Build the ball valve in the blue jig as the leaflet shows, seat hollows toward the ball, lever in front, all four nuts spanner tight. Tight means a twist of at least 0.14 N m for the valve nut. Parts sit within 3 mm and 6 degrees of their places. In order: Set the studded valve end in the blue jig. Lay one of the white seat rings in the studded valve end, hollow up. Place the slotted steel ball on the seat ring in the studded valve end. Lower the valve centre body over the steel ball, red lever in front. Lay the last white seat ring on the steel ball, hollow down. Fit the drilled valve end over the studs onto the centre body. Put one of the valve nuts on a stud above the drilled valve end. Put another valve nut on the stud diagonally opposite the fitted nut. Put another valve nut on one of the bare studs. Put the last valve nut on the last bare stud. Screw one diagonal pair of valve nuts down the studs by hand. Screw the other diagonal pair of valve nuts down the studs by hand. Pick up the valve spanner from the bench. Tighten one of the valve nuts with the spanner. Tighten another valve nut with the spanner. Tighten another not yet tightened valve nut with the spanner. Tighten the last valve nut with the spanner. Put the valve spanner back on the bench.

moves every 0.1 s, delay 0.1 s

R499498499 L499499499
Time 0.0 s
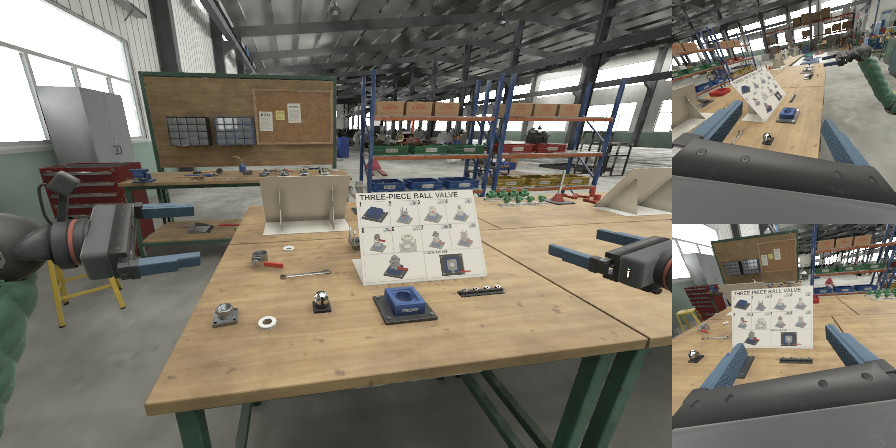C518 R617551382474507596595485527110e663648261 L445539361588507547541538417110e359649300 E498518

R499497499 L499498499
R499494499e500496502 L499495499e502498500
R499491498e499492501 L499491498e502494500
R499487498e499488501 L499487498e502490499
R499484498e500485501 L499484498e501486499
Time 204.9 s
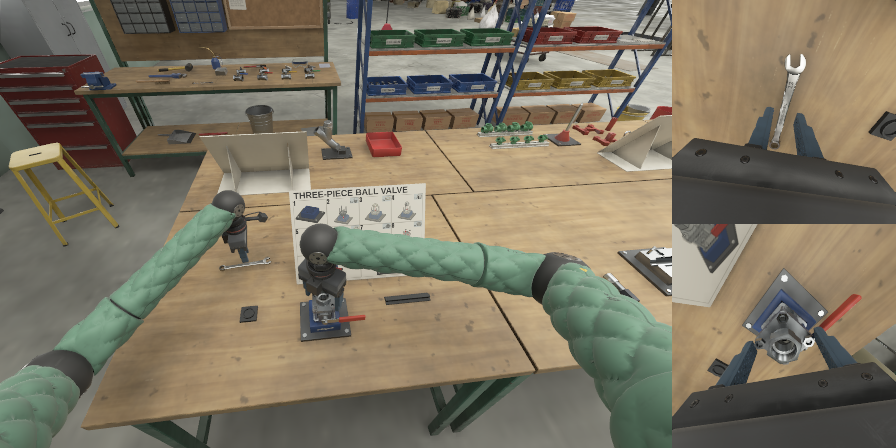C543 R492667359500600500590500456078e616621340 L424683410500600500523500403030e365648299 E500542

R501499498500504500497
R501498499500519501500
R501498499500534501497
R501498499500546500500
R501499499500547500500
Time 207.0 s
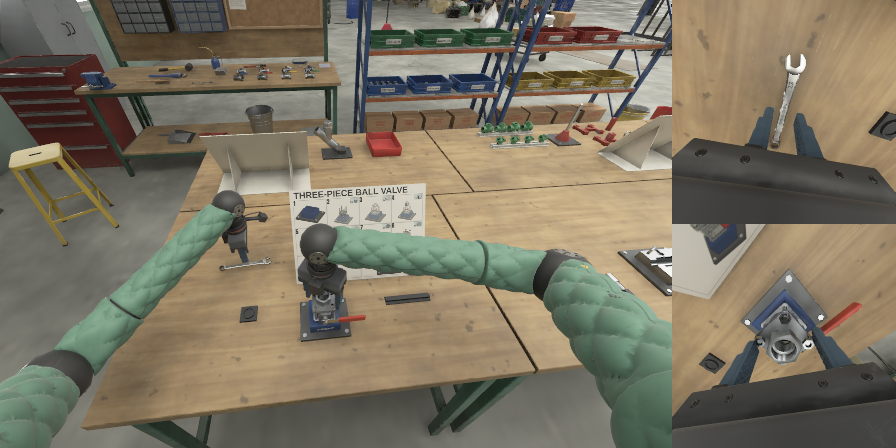C543 R492667359500600500590500456076e616620340 L425683410500600500523500403030e365648299 E500542

R501499499500547500500
R501499499500547499500
R501499499500536500510
R501499499500523500507
hold
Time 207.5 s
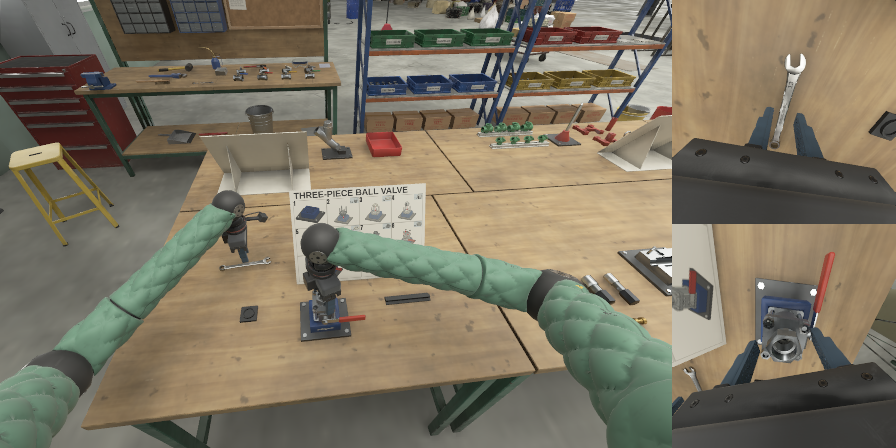C543 R492667359500600500540500408072e615630335 L425683410500600500523500403030e366648299 E500542

hold
hold
R501499499500486500500
R501499499500463500500
R501498499500449500500
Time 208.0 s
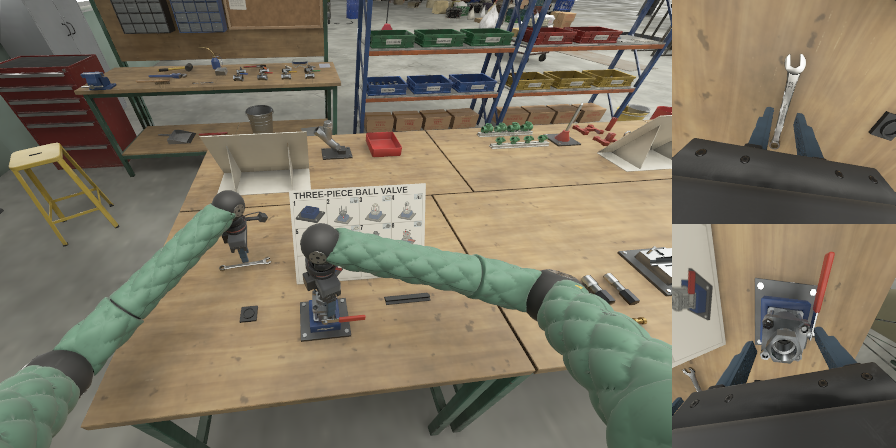C543 R492668359500600500551500414081e614630335 L424683410500600500523500403030e366648299 E500542

R501498499500446500500
R501498499500459500500
R501498499500482501500
R501499499500496501500
hold
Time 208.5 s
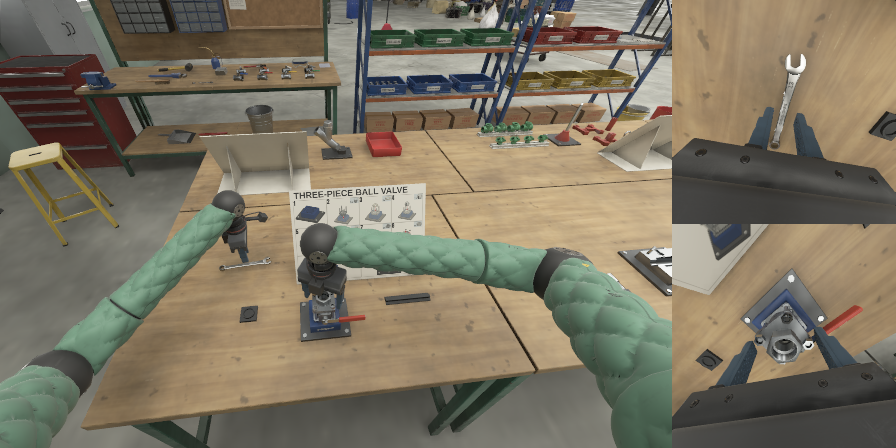C543 R492667359500600500593500464081e616619341 L425683410500600500523500403030e366648299 E500542

R501499499500500500497
R501498499500501500500
R501498499500502500497
R501499499500509500500
R501499499500519500497
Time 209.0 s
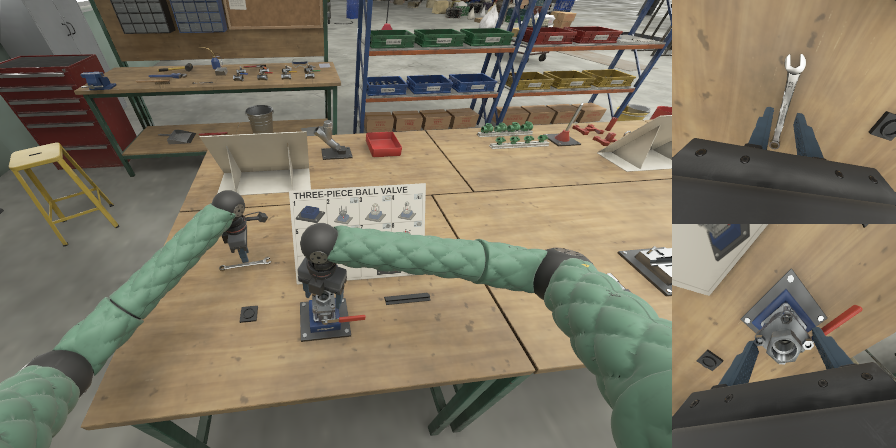C543 R492667359500600500592500462076e616619341 L424683410500600500523500403030e365648299 E500542

R501499498500532500500
R501499498500546500500
R501499498500547500500e492526486
R500499498500537500504
R500499498500523500500
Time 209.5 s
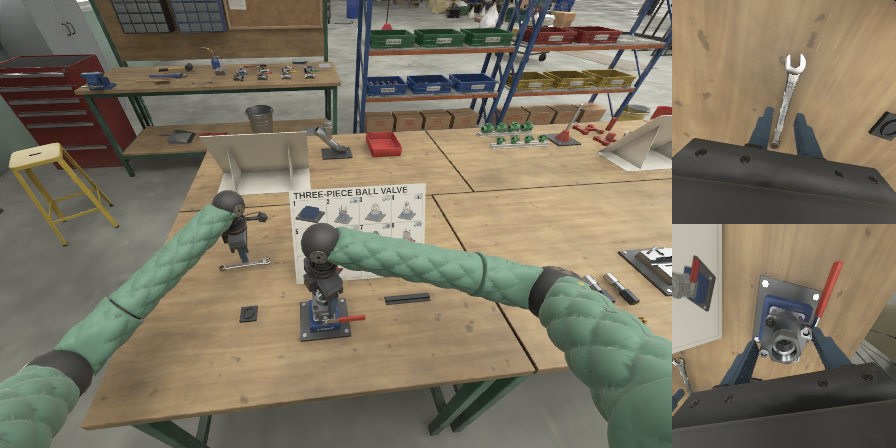C543 R492667359500600500549500413073e615628336 L424683410500600500523500403030e365648299 E500542

R501500499500509499500
hold
hold
R501498499500486500500
R501498499500463501500
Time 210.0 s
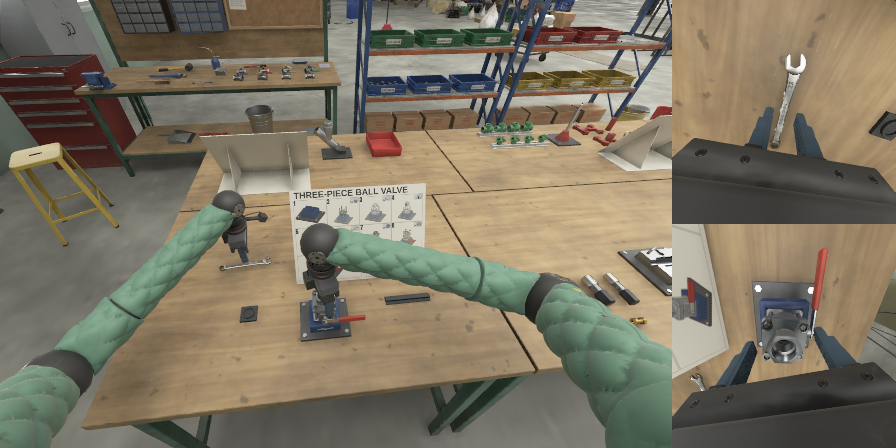C543 R492668359501600500539499408081e614631334 L424683410500600500523500403030e366648299 E500542

R501498499500449501500
R501498499501445500497
R501499499500460500500
R501499499
R501499498500504500497
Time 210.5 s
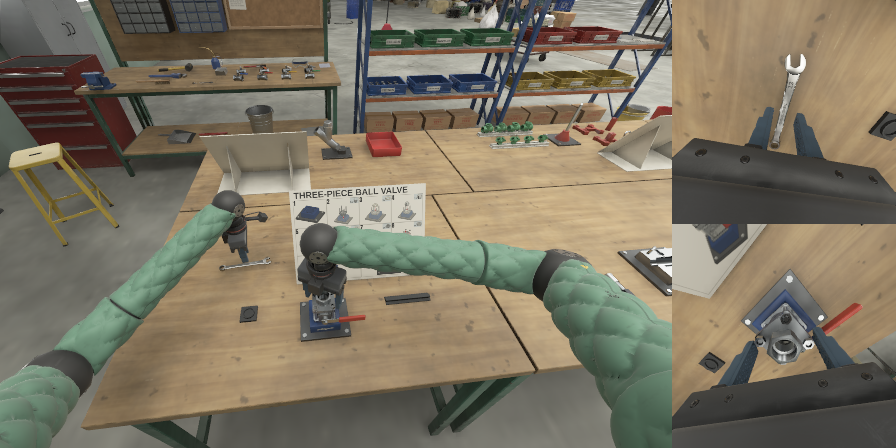C543 R492668359501600500593499463078e616620341 L424683410500600500523500403030e365648299 E500542

R501498498500519500500
R501498499500534500497
R501498499500547500500
R501499499500547500500
R501499499500536500510
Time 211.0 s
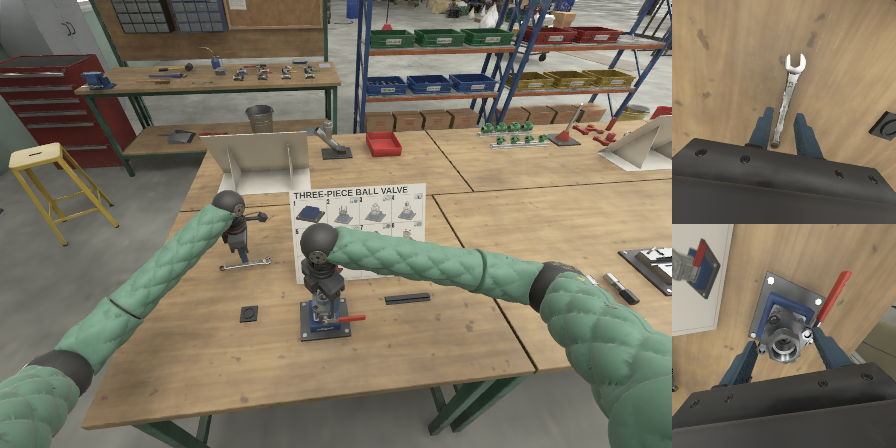C543 R492667359500600500560500420075e615626337 L425683410500600500523500403030e366648299 E500542

R501499499500522500507
R501499499500509500500
hold
hold
R500499498501485500500
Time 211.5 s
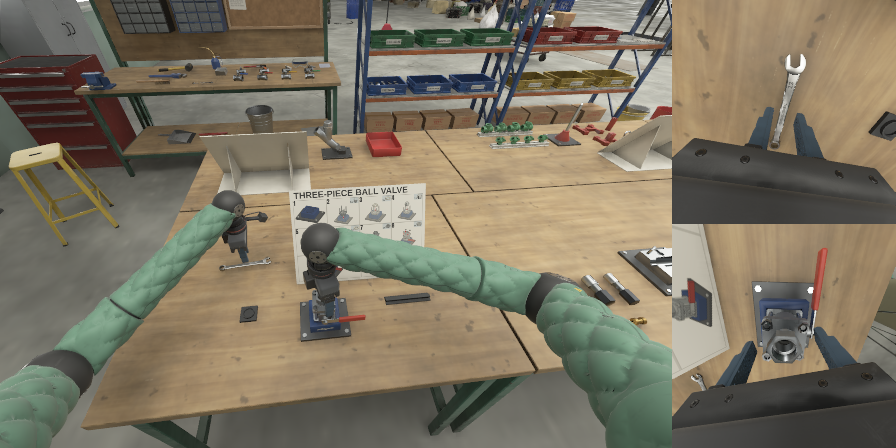C543 R492667359500600500536500407081e614631334 L424683410500600500523500403030e365648299 E500542

R500499498501463500500
R501498499500449500500
R502498500500444500497
R502499499500459500500
R501499499
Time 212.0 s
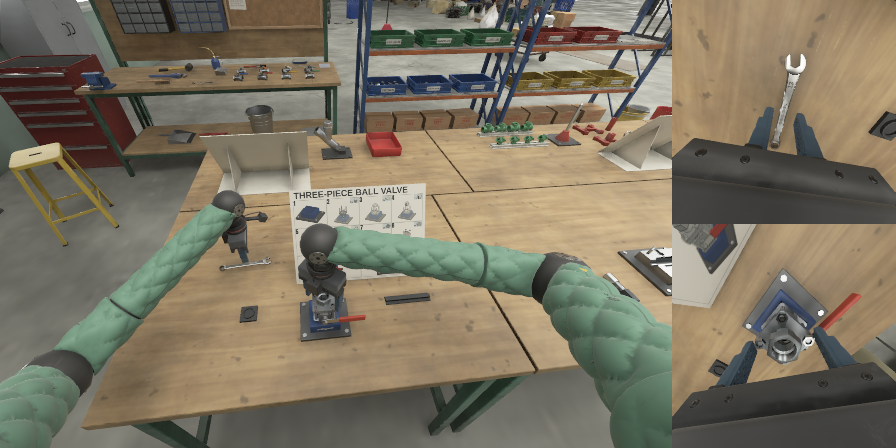C543 R492667359501600500590500457080e616621340 L424683410500600500523500403030e366648299 E500542

R501498499500505501497
R501498499500519501500
R501499498500533500497
R501499498500546500500
R501499499500547500500
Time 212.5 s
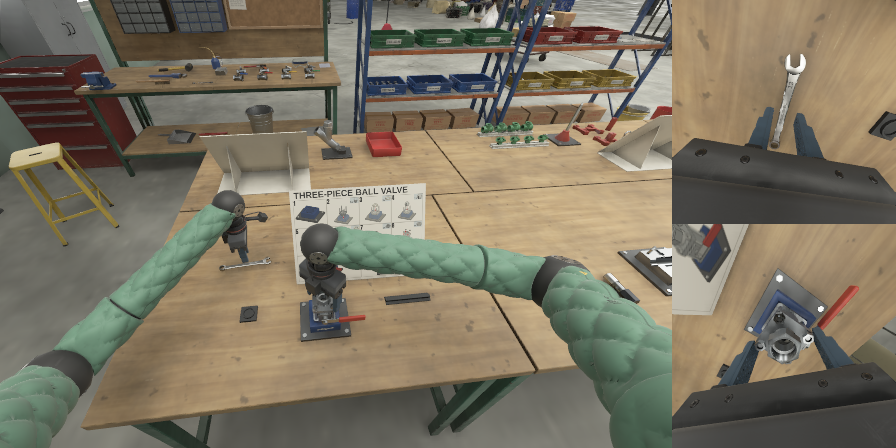C543 R492667359500600500575500433076e616623339 L424683410500600500523500403030e365648299 E500542

R501499499500537499510
R502499499500523499507
R502499499500510500500
R501499499
hold
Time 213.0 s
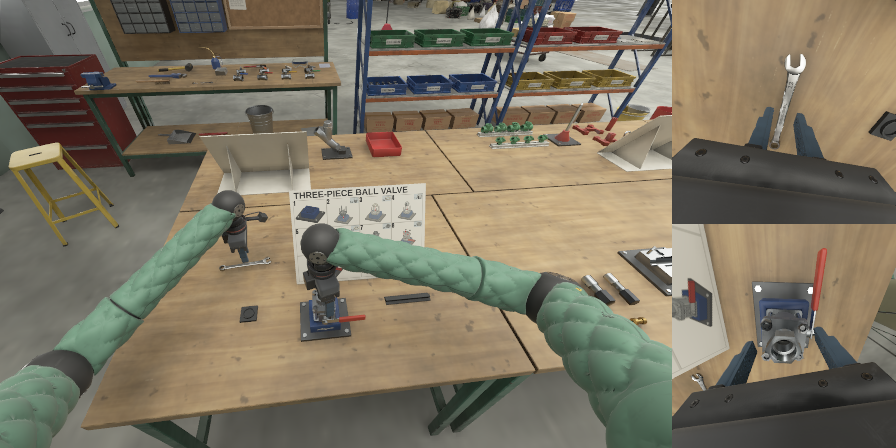C543 R492667359500600500536500407081e614631334 L425683410500600500523500403030e366648299 E500542

R500499499500485500500
R500499499500463500500
R501498499500449500500
R501498499500445500497
R501498499500460500500
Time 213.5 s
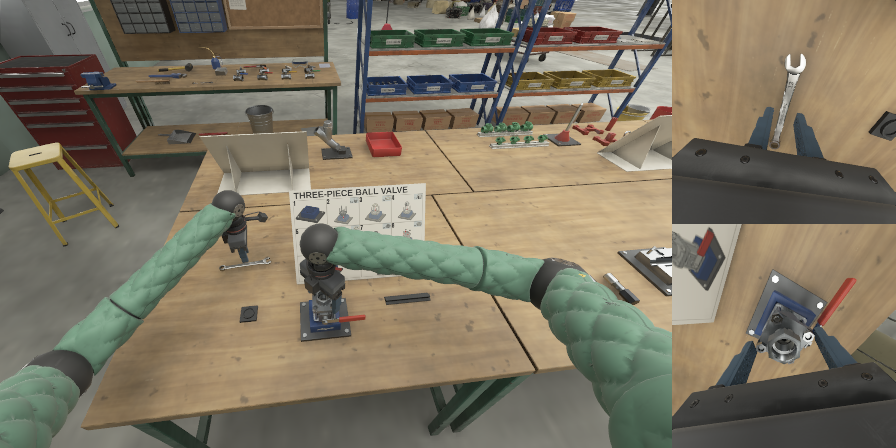C543 R492667359501600500580500440081e615624338 L424683410500600500523500403030e365648299 E500542

R501498500500482501497
R502499499500504501500
R501499499500519500497
R501499499500534500500
R501499499500547500500
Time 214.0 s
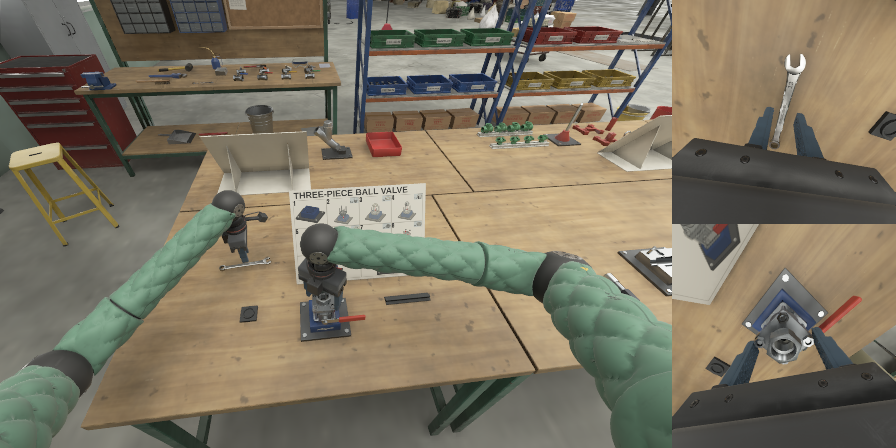C543 R492667359500600500585500447076e616621340 L424683410500600500523500403030e365648299 E500542

R501499499500547500500
R501499499500537500505
R501499499500524500500
hold
R500499498500502500500
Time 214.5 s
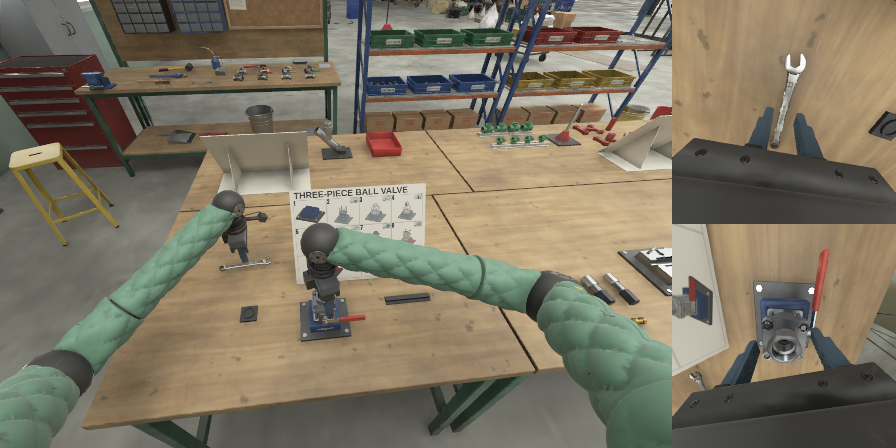C543 R492667359500600500537500407081e614630335 L424683410500600500523500403030e365648299 E500542

hold
R501499499500486500500
R501499499500463500500
R501499499500449500500
R501498499500445501497
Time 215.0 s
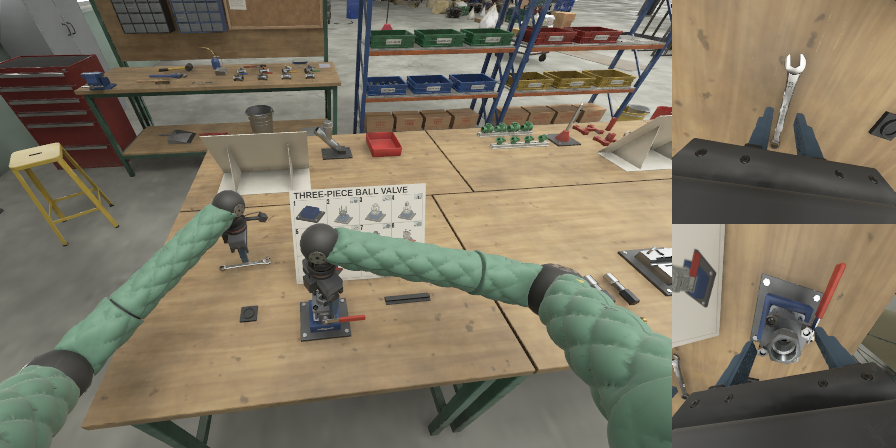C543 R492668359501600500567500426081e615627337 L424683410500600500523500403030e365648299 E500542

R501498499500460501500
R501498499500483500497
R501499499500505500500
R501498499500519500497
R501499499500533500500
